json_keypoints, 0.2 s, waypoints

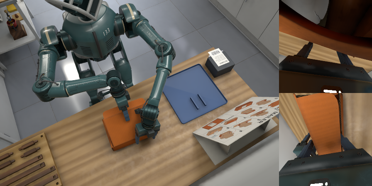R 505 11 146, 41 0 -91, -91 -3 -41, 82. L 643 67 61, 24 -21 -95, 0 98 -22, 80. Base. Camera 910 -34 1121, -44 14 -89, 36 93 -3
{"right": {"points": [455.4, 10.6, 255.5, 551.4, 12.7, 167.2, 458.0, 9.7, 125.1]}, "left": {"points": [613.9, 92.7, 174.9, 643.0, 115.9, 50.4, 642.5, 18.7, 72.0]}, "base": [0.0, 0.0, 0.000]}

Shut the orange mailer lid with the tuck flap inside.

{"right": {"points": [450.3, 9.9, 244.1, 544.1, 12.2, 156.1, 460.8, 9.5, 115.9]}, "left": {"points": [614.4, 92.8, 174.0, 643.3, 116.0, 49.5, 642.9, 18.8, 71.1]}, "base": [-0.1, 0.0, 0.000]}
